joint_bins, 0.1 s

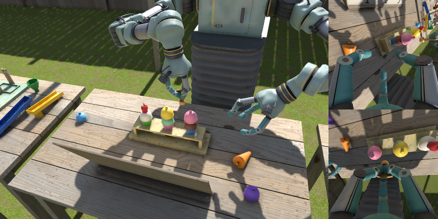R joints 85 25 -69 97 134 -127 -118, 508 -78 217, 1 13 -99, -60 -80 -11, 2, tips 0 -8 146, 7 3 146, -10 6 147. L joints 65 51 -65 105 -101 69 -49, 520 128 160, 17 -69 -70, 17 -68 71, 63, tips 0 39 146, 34 -20 147, -34 -20 147. Torso joints 320. Base. Camera 1128 149 732, -68 -33 -66, -37 93 -8

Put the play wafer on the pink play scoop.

128 123 129 121 128 126 121 0 128 128 128 128 128 128 128 128 128 128 128 128 128 128 128 128 112 128 128 128 128 128 128 128 128 128 128 128 128 128
